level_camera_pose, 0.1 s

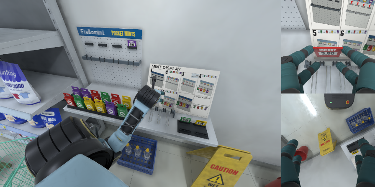R 348 170 22, 0 100 0, -70 0 71, 112, tips 19 -66 131, 19 66 131, -19 66 131, -19 -66 131. L 74 390 450, 21 62 76, 96 0 -26, 51, tips 18 33 131, 19 -35 131, -19 -24 130, -19 25 130. Base. Head 45 40. Camera 560, 0 64 77, 100 0 0
R587543255500600500430500571112t500500500i500500500m500500500r500500500 L519598362521562576596500474051t500500500i500500500m500500500r500500500 B500500500 E500500

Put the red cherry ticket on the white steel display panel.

L506591373521561577597500474036t500496499i500507499m500498500r500502500 E499500
